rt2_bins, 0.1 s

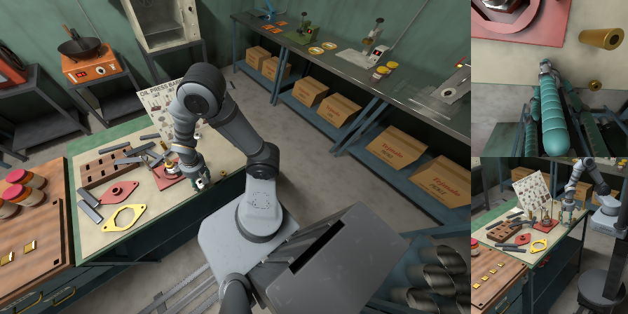R 367 92 33, 1 0 -100, 75 -66 0, 68. Base. Camera -1 129 747, 46 -31 -83, -56 -83 0

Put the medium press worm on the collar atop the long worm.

0 128 128 126 128 128 128 120 128 128 128
